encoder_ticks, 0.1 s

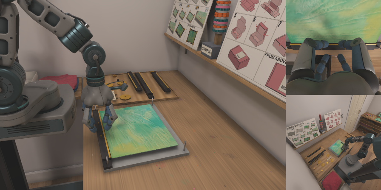R joints 110 -116 5 136 0 39 138, 268 -130 64, 0 0 -100, -67 -74 0, 47, tips 0 -33 158, 33 0 158, 0 33 158, -33 0 158. Torso joints 556. Base. Camera 256 -844 520, 21 87 -44, 97 -23 1
3297,732,2102,3599,2051,2491,3614,47,0,-33,158,33,0,158,0,33,158,-33,0,158,556,0,0,2048

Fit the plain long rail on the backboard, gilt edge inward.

3272,695,2084,3545,2051,2563,3566,48,0,-33,158,34,0,157,0,33,158,-33,0,158,556,0,0,2048
